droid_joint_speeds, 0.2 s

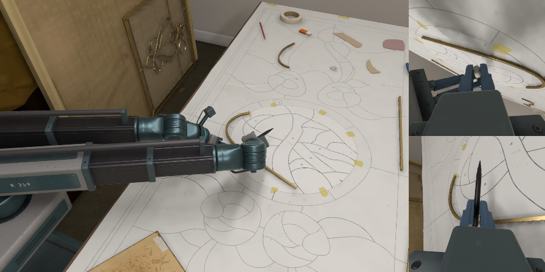R joints 62 129 129 54 -77 -26, 554 -711 65, 80 17 -57, -34 -66 -67, 9. L joints -65 166 197 -18 -39 -124, 496 -670 58, 51 -61 -60, 43 79 -44, 10. Torso joints 474. Camera -261 -882 881, 66 28 -70, 39 -92 0

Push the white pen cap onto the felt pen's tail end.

[0.00, 0.000, 0.000, 0.00, 0.00, 0.00, 1.00, 0.02, 0.012, 0.011, 0.02, 0.00, -0.03, 1.00, 0.000]
